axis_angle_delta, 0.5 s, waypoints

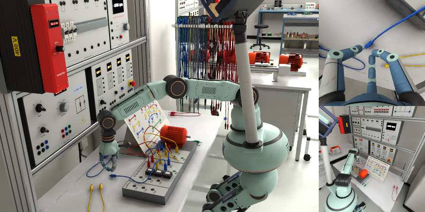R 509 430 62, 1 -1 -100, 5 100 -1, 19, tips 0 -34 146, 7 4 147, -8 5 147. Base. Camera -184 1589 881, 33 -87 -36, -94 -34 -3

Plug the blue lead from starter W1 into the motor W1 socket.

position: -0.1 0.0 -0.6; rotation: 0.89 0.24 0.38 0.4; gripper: 1.8; thumb: 0.0 -0.1 -0.1; index: 0.0 0.0 0.0; middle: 0.0 0.0 0.0
base: -0.1 0.0 0.0
